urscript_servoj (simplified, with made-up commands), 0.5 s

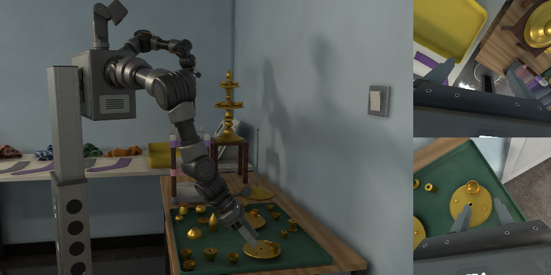R joints 14 86 -89 86 18 -24 122, 286 -752 66, 49 -41 -77, -64 -77 1, 49. L joints 124 22 -125 84 -72 33 148, 587 244 438, 0 0 -100, 0 -100 0, 110. Torso joints 845. Base. Camera -354 -1553 545, 50 85 -16, 86 -51 0
right: servoj([0.2400, 1.5031, -1.5572, 1.5040, 0.3184, -0.4271, 2.1328])
right: rq_move(142)
left: servoj([2.1565, 0.3758, -2.1815, 1.4736, -1.2572, 0.5743, 2.5912])
left: rq_move(0)
set_torso([0.845])
set_base([0.000, 0.000, 0.0000])

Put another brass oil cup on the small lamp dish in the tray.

right: servoj([0.1154, 1.5497, -1.6370, 1.5980, 0.4921, -0.5186, 2.2109])
left: servoj([2.1558, 0.3739, -2.1820, 1.4709, -1.2572, 0.5751, 2.5903])
set_base([0.000, 0.000, 0.0002])
